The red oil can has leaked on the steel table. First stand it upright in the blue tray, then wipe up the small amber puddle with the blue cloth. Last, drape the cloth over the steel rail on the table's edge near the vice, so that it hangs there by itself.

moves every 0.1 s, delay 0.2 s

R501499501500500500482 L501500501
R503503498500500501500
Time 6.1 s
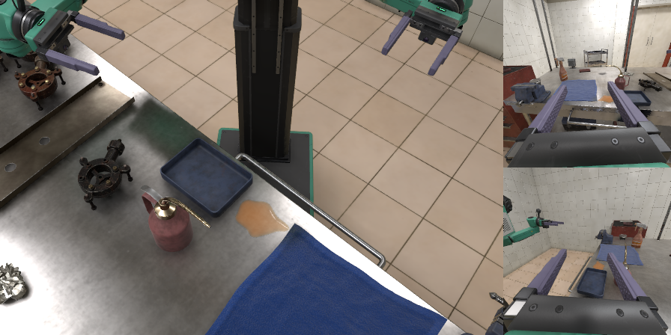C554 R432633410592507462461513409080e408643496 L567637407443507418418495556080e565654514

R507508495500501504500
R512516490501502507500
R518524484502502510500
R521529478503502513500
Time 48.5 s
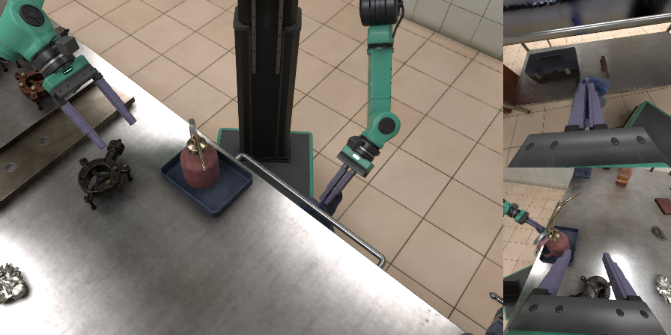C554 R435658382559567454439500421062e395620482 L541741395441559445432500573004e574662486

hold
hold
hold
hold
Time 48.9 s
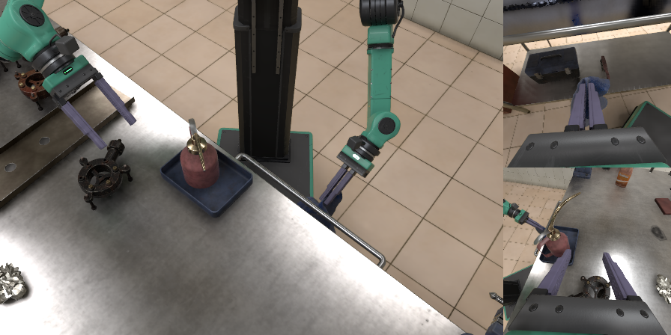C554 R435658382559567454439500421062e395620482 L541741395441559445432500573004e574662486

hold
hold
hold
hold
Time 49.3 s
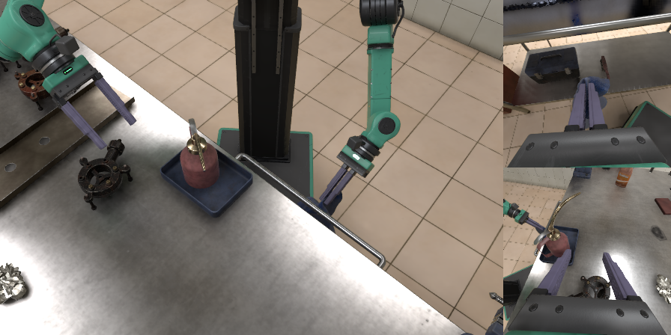C554 R435658382559567454439500421062e395620482 L541741395441559445432500573004e574662486

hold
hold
L501491501
L502481500500499500500
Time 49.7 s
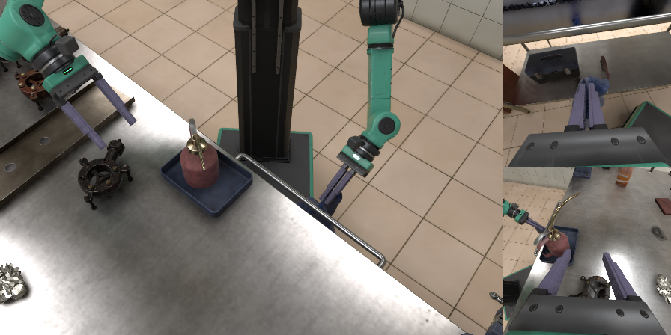C554 R435658382559567454439500421062e395620482 L541741395441559445432500573004e574662486

L504469500
L504458500500499500500
L504451501501498499500
L504448500501498499500e535476509
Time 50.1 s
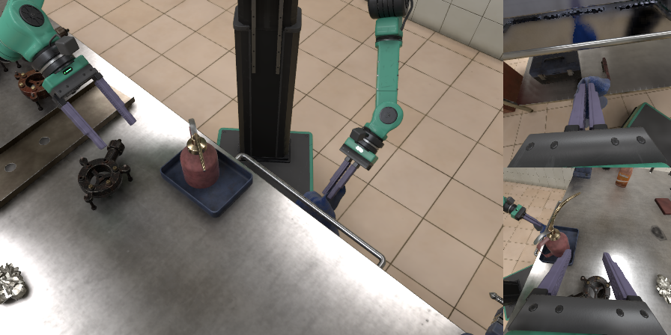C554 R435658382559567454439500421062e395620481 L542731395443560444430500572004e579659489

L504447499501498500500
L504447499501498500500
L504447499500498500500
L503447498500497501500
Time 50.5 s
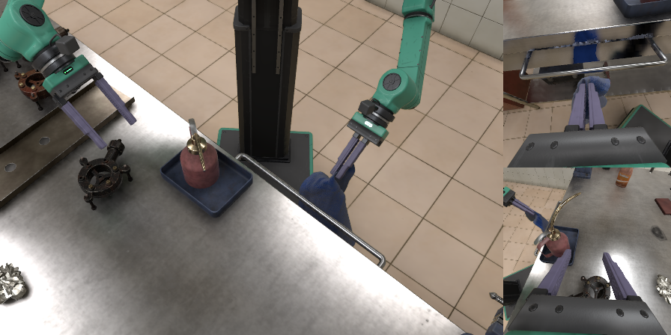C554 R435658382559567454439500421062e395621481 L544709395446562443428500569004e595648493

L501447497500497501500
L500447496499497501500e514477497
L499447494499497502500
L499447493498497503500
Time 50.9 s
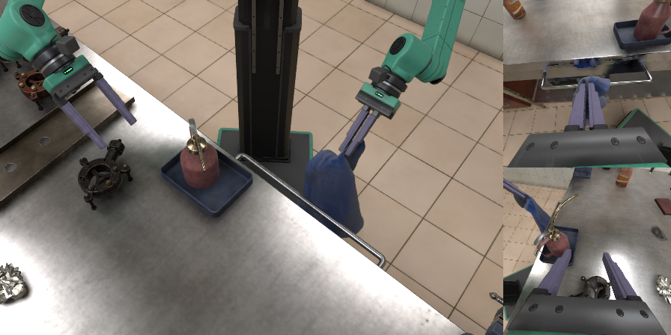C554 R435658382559567454439500421062e395620481 L545683393449562441425501566004e609631491

L498447491497497503500
L497447491497496503500
L496447490496496503500
L495448489495496503500
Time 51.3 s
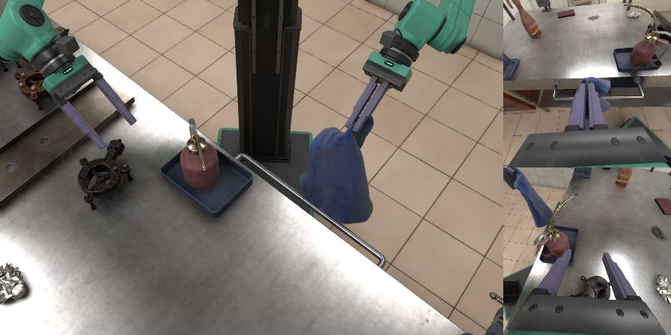C554 R435658382559567454439500421062e395620481 L544662390449559437422500563004e610628491

L495448488495496503500
L495448488496497503500
L496449489496497503500
L497453491495497503500
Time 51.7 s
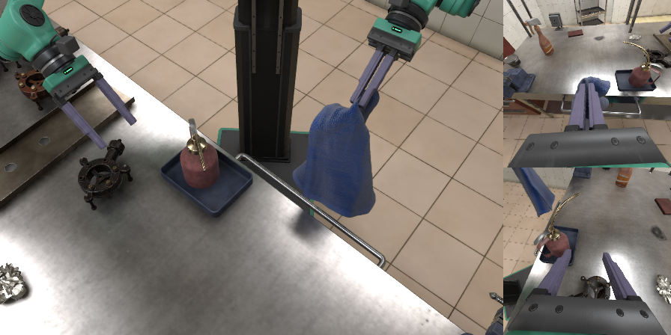C554 R435658382559567454439500421062e395620481 L542640385450553431419500558004e612625484

L498464493496497503500
L498476496
L499488499498499501500
hold
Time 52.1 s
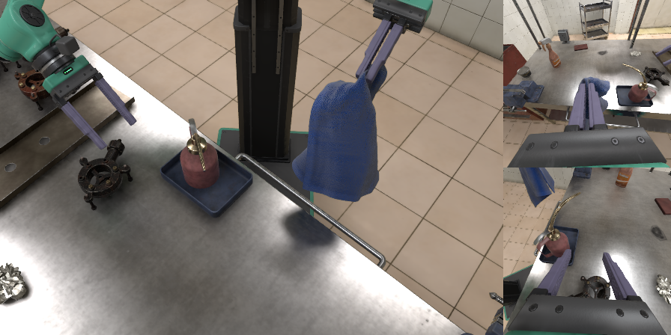C554 R435658382559567454439500421062e395620482 L540622381451547427417500555004e615617476

hold
hold
L501499501500499500500
hold
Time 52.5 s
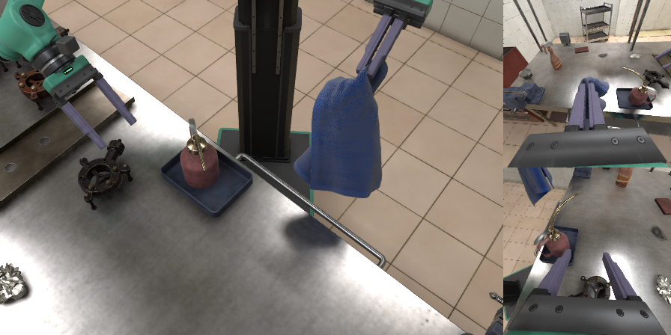C554 R435658382559567454439500421062e395620482 L540620380451546426416500555004e615616475

L500499501
hold
hold
hold
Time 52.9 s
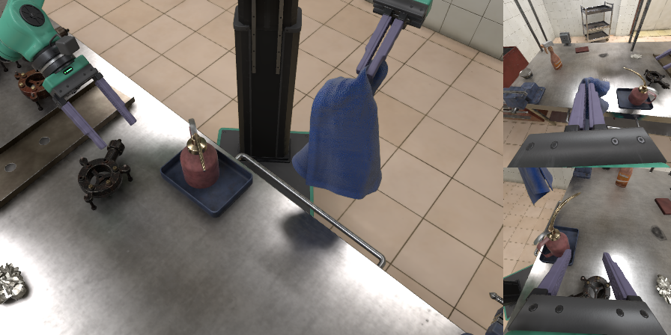C554 R435658382559567454439500421062e395620482 L540620380452546426416500554004e615615475

hold
hold
hold
hold
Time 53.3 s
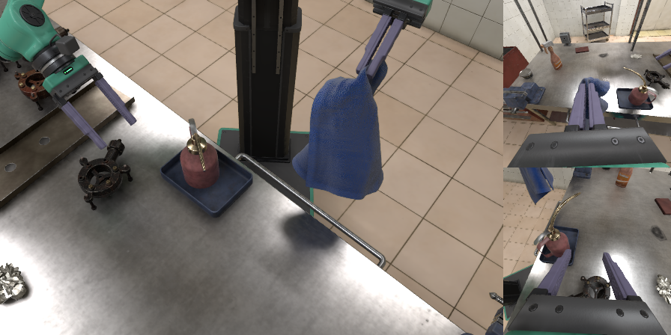C554 R435658382559567454439500421062e395620482 L540620380452546426416500554004e615615475

hold
hold
hold
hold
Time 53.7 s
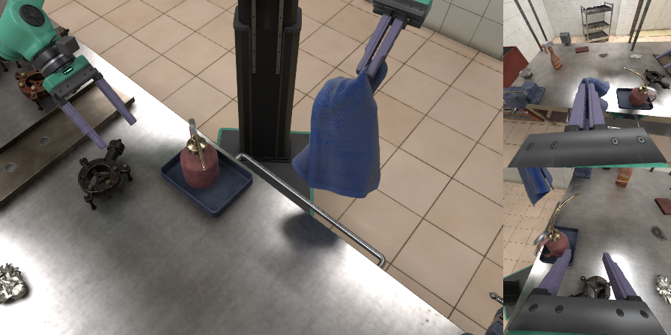C554 R435658382559567454439500421062e395620482 L540620380452546426416500554004e615615475

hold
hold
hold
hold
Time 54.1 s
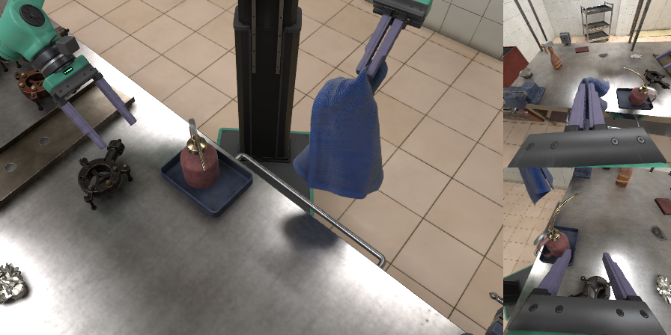C554 R435658382559567454439500421062e395620482 L540620380452546426416500554004e615615475

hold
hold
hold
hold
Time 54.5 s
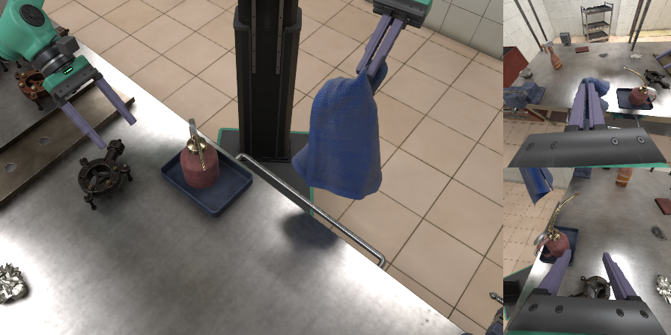C554 R435658382559567454439500421062e395620482 L540620380452546426416500554004e615615475

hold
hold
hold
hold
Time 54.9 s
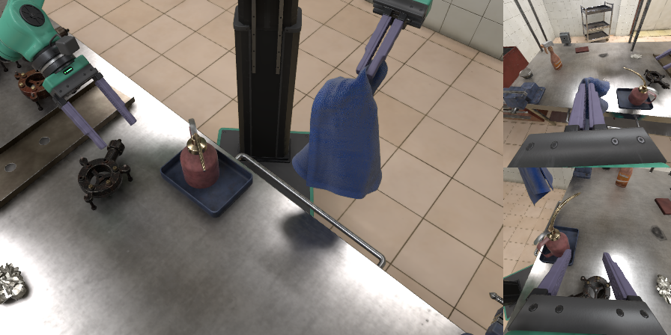C554 R435658382559567454439500421062e395620482 L540620380452546426416500554004e615615475

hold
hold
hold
L499498498498499502500
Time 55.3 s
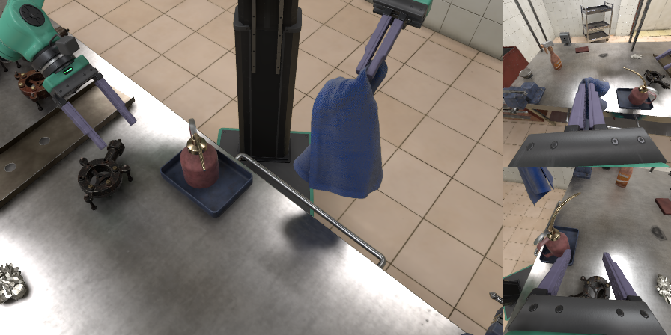C554 R435658382559567454439500421062e395620482 L540620380452546426416500554004e615615475

L498497495495499503500
L496495490490498506500e500501503
L494493486487497508500e500501501
L493491485485497509500e500500498
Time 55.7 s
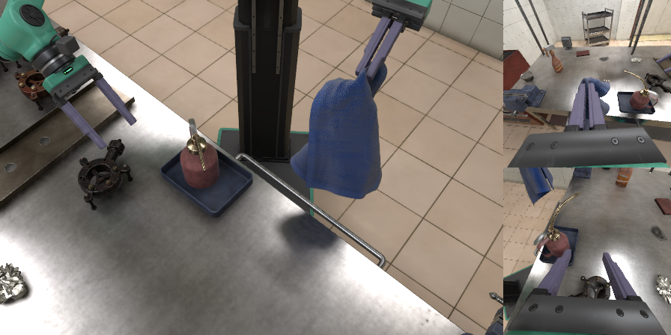C554 R435658382559567454439500421062e395620482 L539620378451541423416500554004e615616475

L493491484484497509500e500501495
L494492484484497509500e497510492
L494490484483497510500e490530491
L494490485483497510500e481548491
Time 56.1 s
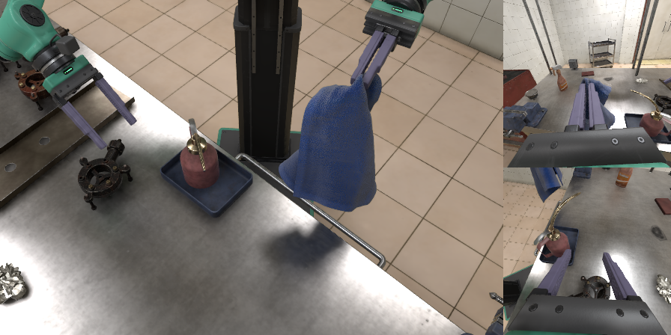C554 R435658382559567454439500421062e395620482 L536617371450516415414500550004e615616474

L492490484484497509500e472557491
L489491478484496508500e461559485
L483492471485496507500e452553477
L476495464491495505500e448542468
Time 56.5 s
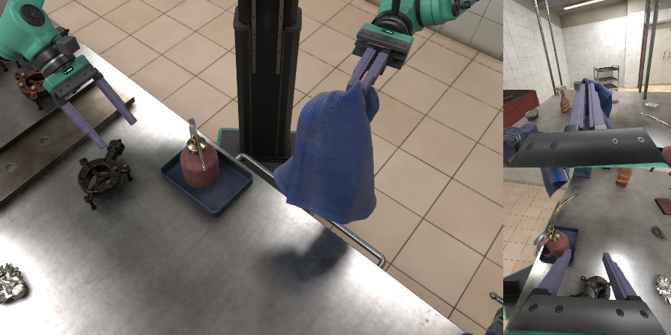C554 R435658382559567454439500421062e395620482 L532613363454487412412500547004e608633470

L472498459496495502500e446528463
L470499458500496500500e446518463
L470500458502496499500e445509465
L471501458504496499500e444502468
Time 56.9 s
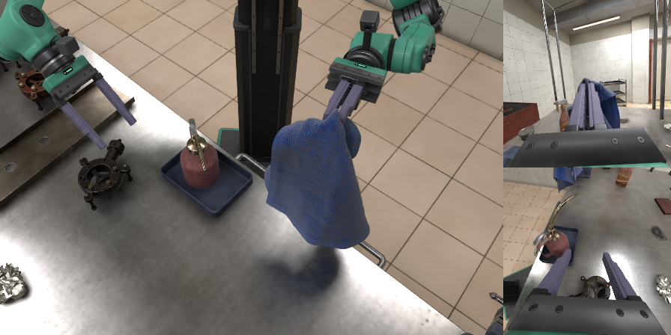C554 R435658382559567454439500421062e395620482 L521611346460474412409500541004e587651457

L472501458504495499500e444495470
L472502457504495499500e447487471
L472503458505496498500e453479472
L477509465507498498500e466477477
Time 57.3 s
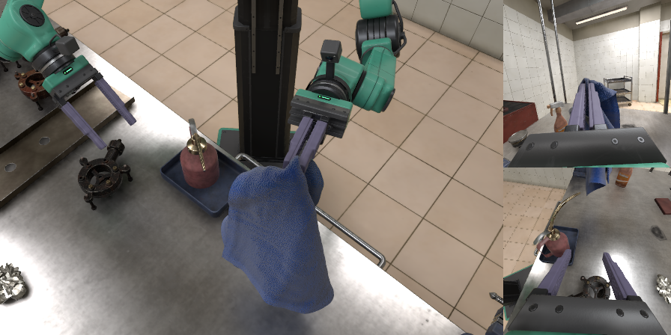C554 R435658382559567454439500421062e395620482 L507611327465478409407500536004e563652443

L484517474510499497500
L494525487514501495500
L503531497516503494500
L506535503517504494500
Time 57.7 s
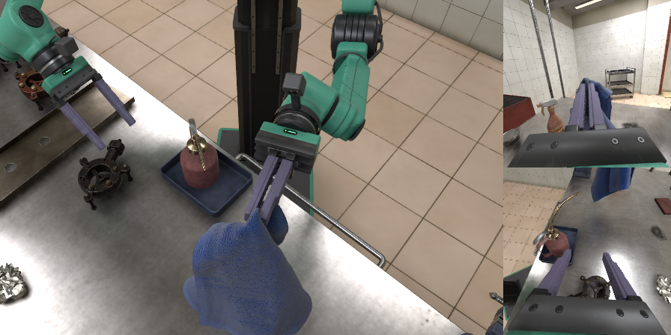C554 R435659382559567454439500421062e395620482 L497616313466490407406500534004e548643433

L506533504516504494500
L504520503510503497500
hold
hold
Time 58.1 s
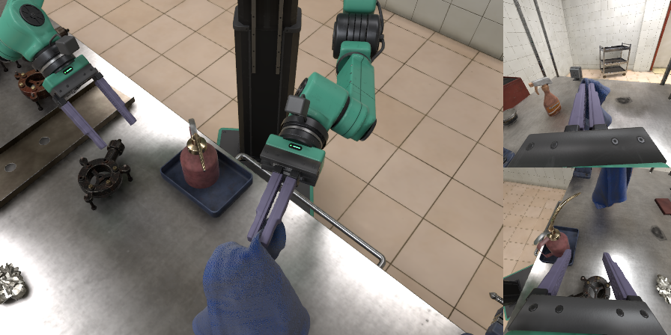C554 R435658382559567454439500421062e395620482 L498630313461515409408500540004e548642432

L502498501500500500500
hold
L502499502
hold
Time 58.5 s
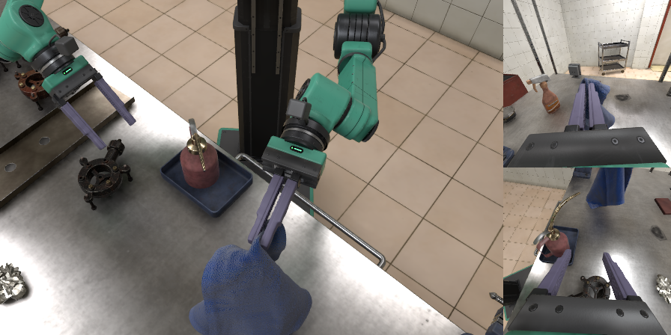C554 R435658382559567454439500421062e395620482 L498631313460516410409500541004e549642432

hold
L504514506505503497500
L507529512510505495500
L508535516511506495500
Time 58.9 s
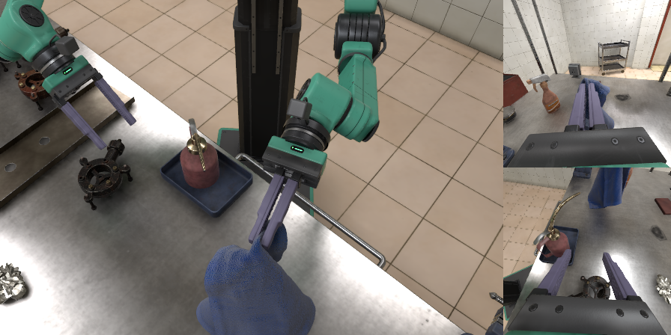C554 R435658382559567454439500421062e395620482 L498632313459517410409500541004e549642432

L509535518510507495500
L509535519510507495500
L509535519509507495500
L509535519509507495500
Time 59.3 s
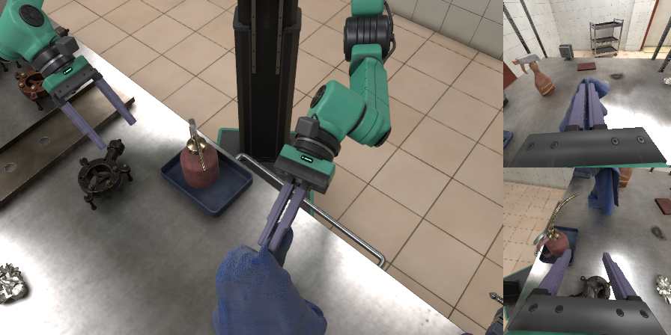C554 R435658382559567454439500421062e395620482 L502648320454535418413500549004e554645434

L510533519508507495500
L511532521508506495500
L511532523507506495500
L511531523506505495500
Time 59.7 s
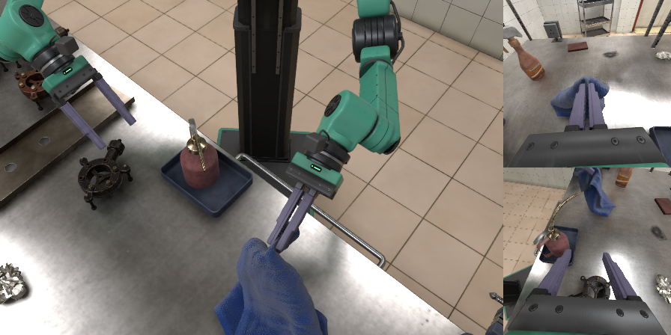C554 R435658382559567454439500421062e395620482 L505663328450548428418500557004e560648437

L511530524506505496500
L512529525506505496500
L513529525505504496500
L512529525505504496500e507508514
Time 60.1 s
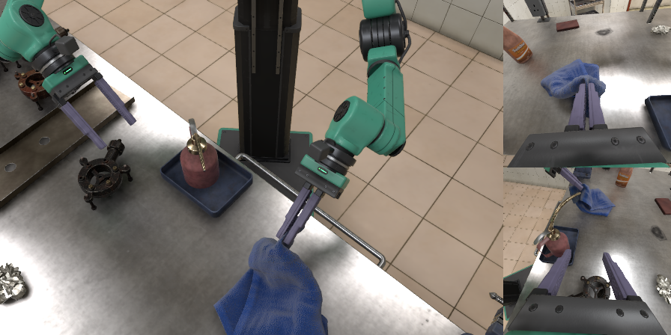C554 R435658382559567454439500421062e395620482 L510677338449558437422500563004e565651443

L512528525504504496500
L514524526504504496500
L514519528504503497500
L515513527503503498500
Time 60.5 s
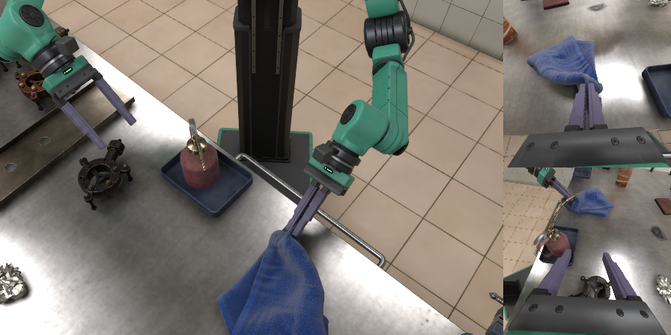C554 R435658382559567454439500421062e395620482 L516691350449566444426500568004e571655451

L515508526502502499500
L515504526502502499500
L515502526501502499500
L515501526501502499500e513501521
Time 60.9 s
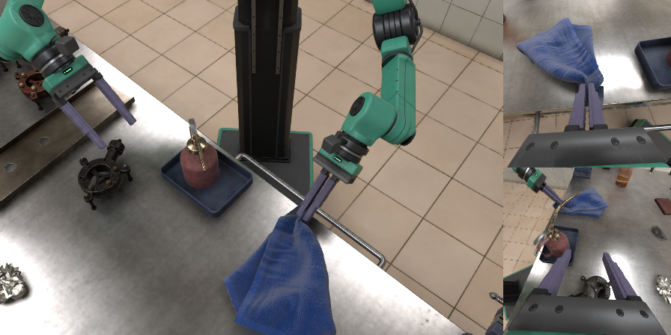C554 R435658382559567454439500421062e395620482 L522695360450569448428500569004e576656458

L515501525
L513501522501502499500
L511501517
L507500510
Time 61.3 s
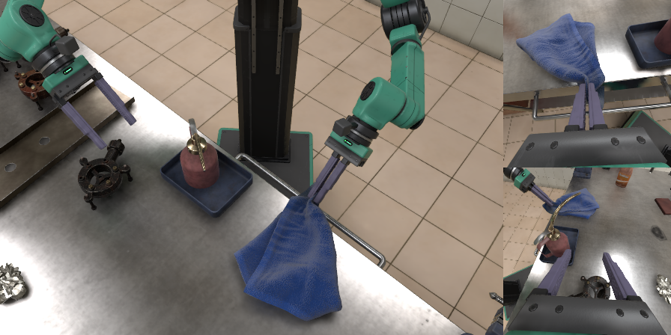C554 R435658382559567454439500421062e395620482 L528696371450570450429500571004e583657468

hold
hold
hold
hold
